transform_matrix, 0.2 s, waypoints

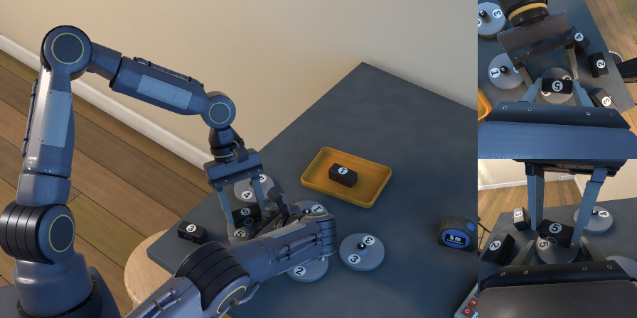R 462 258 887, -49 70 -52, 82 57 0, 89. L 456 268 925, 7 -49 -87, -99 -14 0, 59. Camera 357 -824 2162, 7 71 -70, 97 -20 -11
right matrix: -0.299 0.820 -0.489 0.462 0.431 0.573 0.697 0.258 0.851 -0.002 -0.525 0.887; gripper: 0.089
left matrix: 0.120 -0.990 0.068 0.456 -0.861 -0.138 -0.490 0.268 0.495 0.000 -0.869 0.925; gripper: 0.059

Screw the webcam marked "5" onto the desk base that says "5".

right matrix: -0.300 0.819 -0.488 0.462 0.427 0.573 0.699 0.258 0.853 0.001 -0.522 0.887; gripper: 0.073
left matrix: -0.211 -0.970 -0.122 0.456 -0.842 0.243 -0.481 0.266 0.496 0.001 -0.868 0.923; gripper: 0.047
